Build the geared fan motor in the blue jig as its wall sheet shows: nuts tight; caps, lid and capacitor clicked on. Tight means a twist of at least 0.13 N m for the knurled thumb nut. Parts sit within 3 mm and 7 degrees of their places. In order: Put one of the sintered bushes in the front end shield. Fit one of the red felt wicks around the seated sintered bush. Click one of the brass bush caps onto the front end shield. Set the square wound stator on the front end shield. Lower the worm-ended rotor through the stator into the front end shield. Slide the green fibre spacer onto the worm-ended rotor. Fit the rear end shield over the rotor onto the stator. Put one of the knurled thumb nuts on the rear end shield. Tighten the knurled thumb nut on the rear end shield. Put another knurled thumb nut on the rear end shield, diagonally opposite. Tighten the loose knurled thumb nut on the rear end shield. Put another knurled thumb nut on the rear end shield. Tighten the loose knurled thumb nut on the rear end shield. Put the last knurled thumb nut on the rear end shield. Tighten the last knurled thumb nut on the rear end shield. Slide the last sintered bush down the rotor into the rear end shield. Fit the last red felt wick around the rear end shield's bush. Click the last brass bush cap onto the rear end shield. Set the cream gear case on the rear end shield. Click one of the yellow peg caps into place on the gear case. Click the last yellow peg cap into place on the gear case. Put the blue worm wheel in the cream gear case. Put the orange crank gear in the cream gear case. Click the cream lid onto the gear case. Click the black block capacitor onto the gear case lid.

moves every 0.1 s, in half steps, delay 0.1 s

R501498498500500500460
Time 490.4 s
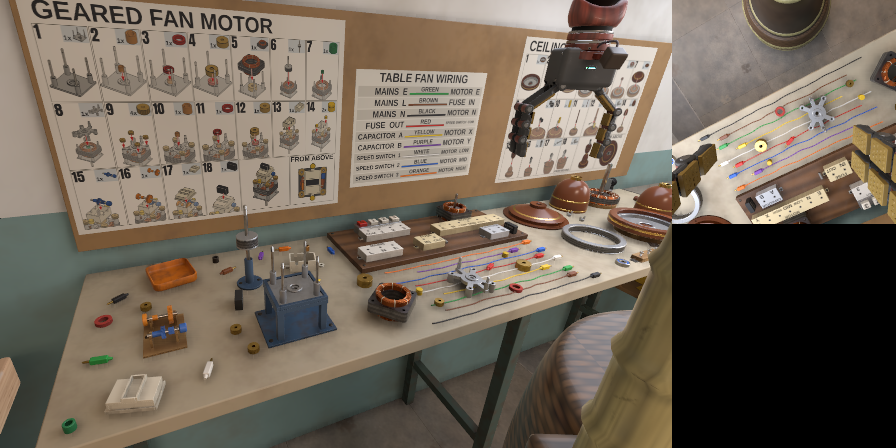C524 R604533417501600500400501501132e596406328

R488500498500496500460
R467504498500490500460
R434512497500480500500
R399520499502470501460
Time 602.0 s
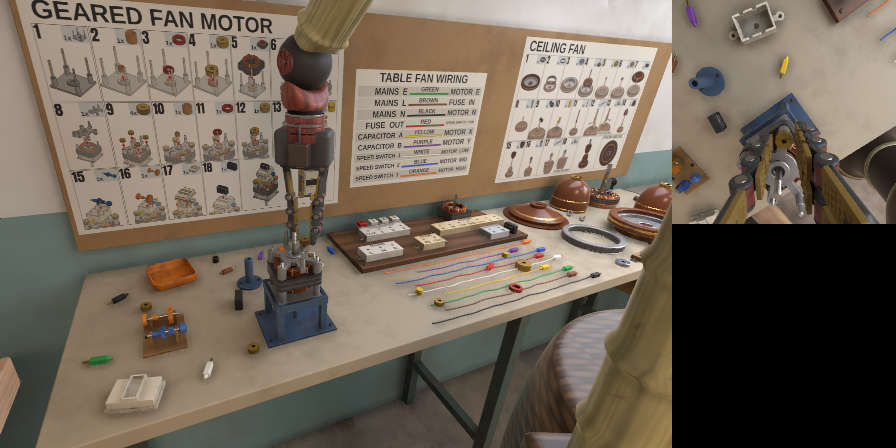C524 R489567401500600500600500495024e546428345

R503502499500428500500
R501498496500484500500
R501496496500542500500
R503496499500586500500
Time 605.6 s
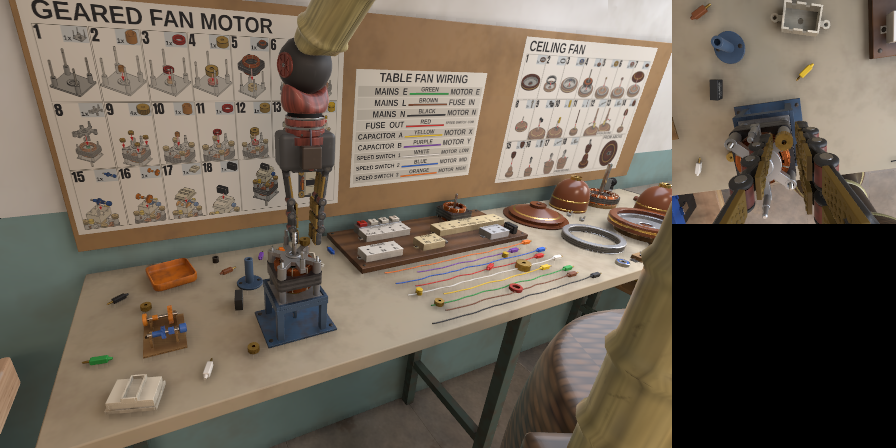C524 R490568401501600500592499539024e546429345

R503496499502542501500
R503496497500586500500
R503496499500608500500
R503496499500618500500
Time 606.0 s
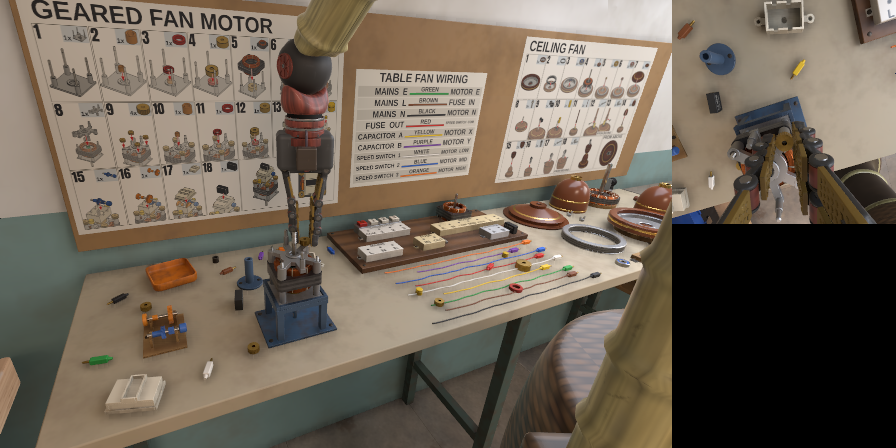C524 R489568401501600500600499505018e546429345

R503496499500620500500
R503496499500620500500
R503496499500620500500
R503496499500622500500
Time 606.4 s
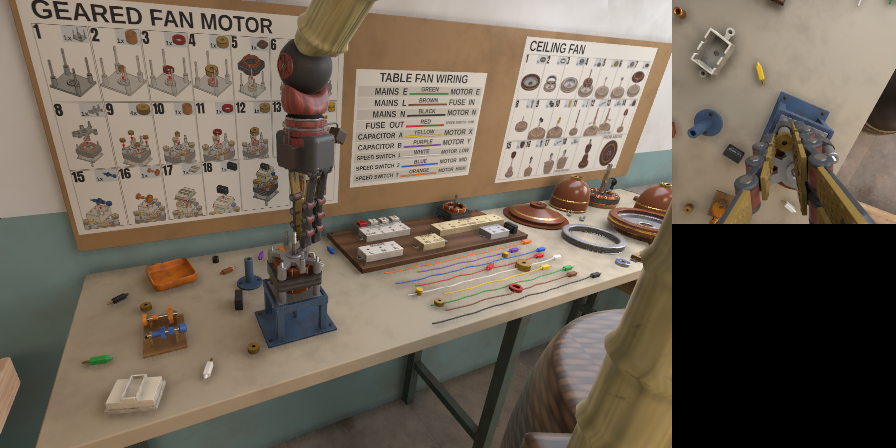C524 R490568401501600500569500428017e546429345

R501496496500622500500
R501496496500622500500
R501496498500618500500
R501496498500602500500
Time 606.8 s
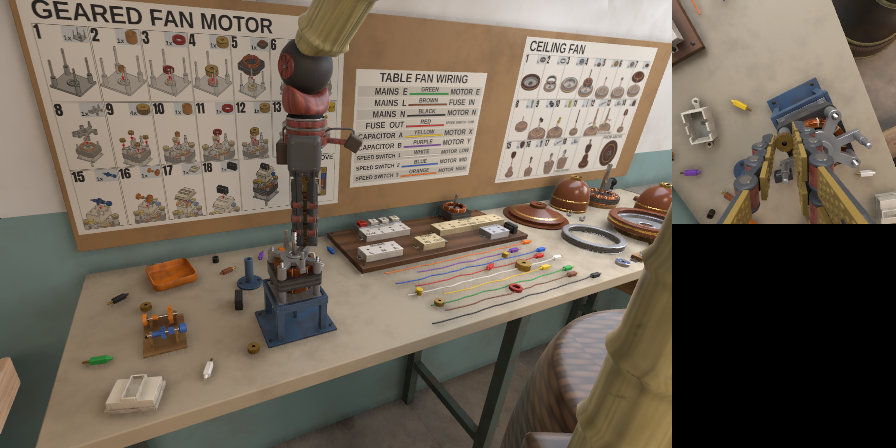C524 R490568401501600500490500400018e546429345

R500496500500580500500
R501496498500548500500
hold
hold
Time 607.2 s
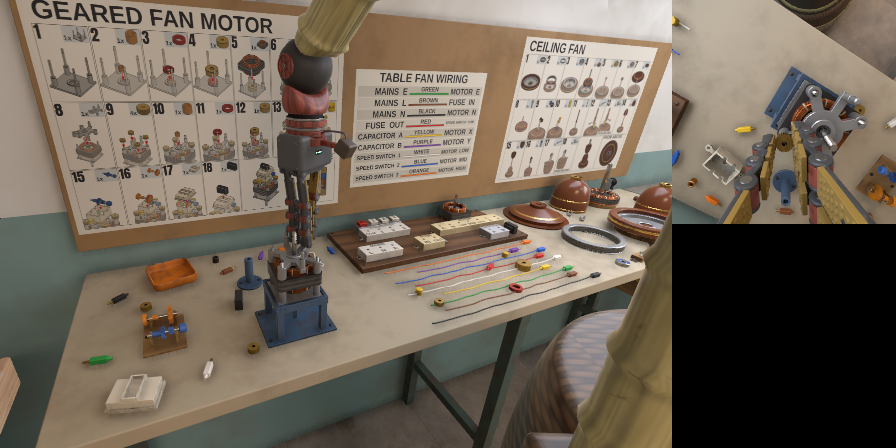C524 R490568401501600500446500416018e546429345

hold
R500496500501500503510
R500496500501500503507
hold
hold
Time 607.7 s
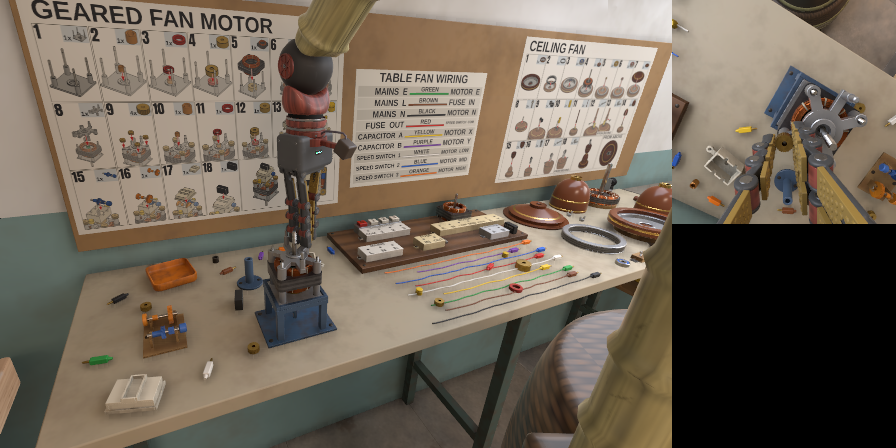C524 R490568401501600500445500416018e546429345

hold
hold
hold
hold
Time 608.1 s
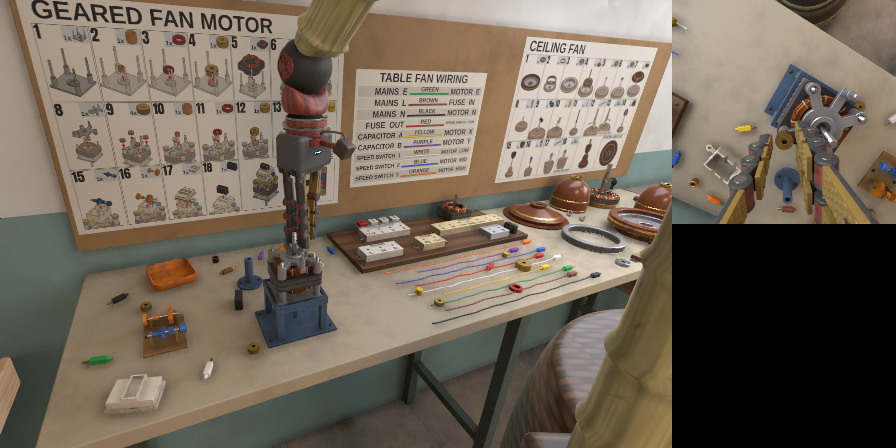C524 R489568402500600500445500416025e546429345

R503496497
hold
hold
R501484498
R501470496
